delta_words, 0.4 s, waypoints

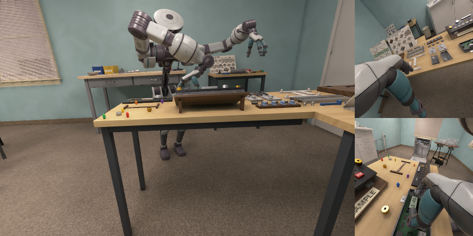R 59 180 997, -5 92 -39, -100 -2 7, 25, tips 24 27 134, 25 88 135, 9 55 79. L 599 -51 1320, 0 100 0, -30 0 95, 119, tips 22 14 152, 30 -130 154, 6 -130 154. Base. Camera 969, -2 31 95, 100 5 0

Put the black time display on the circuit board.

R right 0 open 3t500498500i500502500m500500500 L right 0 B500500500
